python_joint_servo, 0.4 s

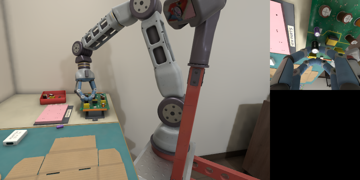R joints -4 18 108 13 73 120, 739 82 877, -31 20 -93, -53 -85 0, 15, tips 18 -15 146, 18 16 146, -18 6 143, -18 -5 143. Torso joints 226. Base. Camera 224 591 1129, 43 -87 -26, -89 -46 8
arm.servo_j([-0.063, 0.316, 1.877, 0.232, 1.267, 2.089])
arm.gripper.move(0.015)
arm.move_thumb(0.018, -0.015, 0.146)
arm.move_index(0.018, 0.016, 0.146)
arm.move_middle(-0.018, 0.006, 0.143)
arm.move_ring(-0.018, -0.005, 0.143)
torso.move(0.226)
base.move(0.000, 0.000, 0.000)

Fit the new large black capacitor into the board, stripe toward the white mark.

arm.servo_j([-0.063, 0.316, 1.875, 0.233, 1.271, 2.090])
arm.gripper.move(0.026)
arm.move_thumb(0.018, -0.022, 0.146)
arm.move_index(0.018, 0.023, 0.146)
arm.move_middle(-0.018, 0.013, 0.143)
arm.move_ring(-0.018, -0.012, 0.143)
